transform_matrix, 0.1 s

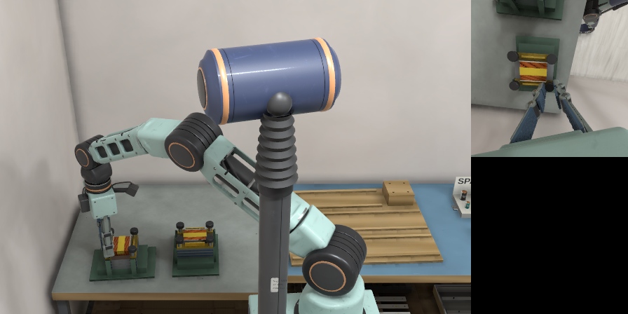R 384 509 97, -1 0 -100, -94 -34 1, 20. Base. Camera -963 244 1170, 85 -4 -52, -6 -100 -1
matrix: 0.340 -0.940 -0.008 0.384 -0.940 -0.340 -0.003 0.509 0.000 0.009 -1.000 0.097; gripper: 0.020
base: 0.000 0.000 0.000

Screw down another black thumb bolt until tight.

matrix: 0.348 -0.937 -0.008 0.384 -0.938 -0.348 -0.003 0.509 0.000 0.009 -1.000 0.097; gripper: 0.034
